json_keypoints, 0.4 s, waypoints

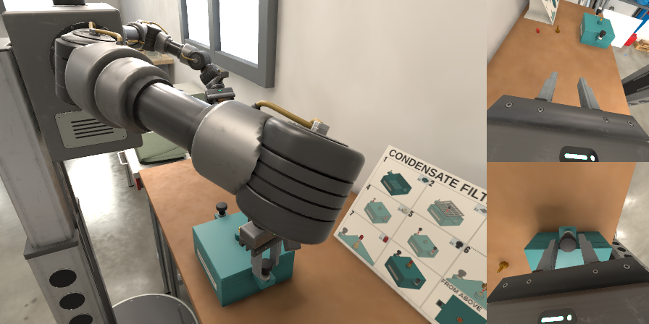R 321 -394 935, 0 0 -100, -97 -25 0, 40. L 487 240 1035, -2 -85 -53, -100 1 1, 40. Base. Camera 81 -813 1454, 36 80 -48, 91 -41 0
{"right": {"points": [322.0, -393.9, 1055.0, 350.7, -386.1, 934.9, 292.3, -401.3, 935.1]}, "left": {"points": [489.4, 341.6, 1098.8, 457.4, 240.2, 1035.5, 517.4, 239.4, 1034.9]}, "base": [0.0, 0.0, 0.000]}

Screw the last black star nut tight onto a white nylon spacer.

{"right": {"points": [321.6, -393.4, 1054.8, 334.3, -366.1, 934.8, 308.3, -420.5, 934.8]}, "left": {"points": [489.5, 341.8, 1098.6, 457.5, 240.4, 1035.4, 517.5, 239.6, 1034.8]}}
